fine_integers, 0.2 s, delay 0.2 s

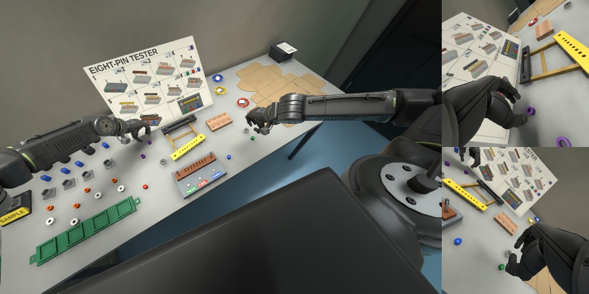R 413 -296 937, 0 0 -100, 98 19 0, 5, tips 15 27 90, 15 53 92, 5 37 62, -8 34 56, -18 33 50. L 613 117 857, 0 0 -100, -65 76 0, 30, tips 13 -18 105, 20 -60 106, 5 -60 105, -8 -34 55, -18 -33 50. Base. Camera 116 -28 1433, 47 -21 -86, -40 -92 0
41271,-29598,93677,-19968,-24239,22,545,1492,2694,9014,1486,5305,9190,497,3693,6186,-802,3397,5576,-1757,3320,5029,61302,11671,85714,10898,-29422,-11,2993,1282,-1772,10467,2009,-6028,10556,536,-6023,10547,-836,-3385,5534,-1803,-3264,5027,0,0,0

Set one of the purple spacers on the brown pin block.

41267,-29599,93662,-19968,-24239,23,545,1491,2686,9015,1487,5261,9173,493,3698,6201,-802,3398,5577,-1739,3322,5042,61269,11584,84350,10897,-29424,-9,2970,1289,-1826,10456,2000,-5954,10554,532,-6014,10521,-763,-3391,5541,-1784,-3265,5040,5,-1,1
